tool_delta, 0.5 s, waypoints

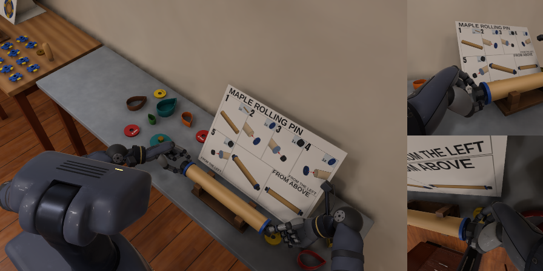R 204 939 431, -96 26 -1, 25 93 27, 19, tips 15 23 124, 16 69 125, 7 45 63, -10 42 56, -22 41 51. L -64 935 663, 73 64 -24, -61 44 -66, 18, tips 16 -25 124, 14 -70 125, 7 -44 63, -10 -43 56, -22 -42 51. Base. Camera 1795, 0 76 65, 100 0 0

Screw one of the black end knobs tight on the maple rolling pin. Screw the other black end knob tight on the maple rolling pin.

R502499499481500481507t500494500i500506500m500500500r500499500l501499501 L500499499479501479508t501506500i500494500m500500500r501500500l501501501 B500500500
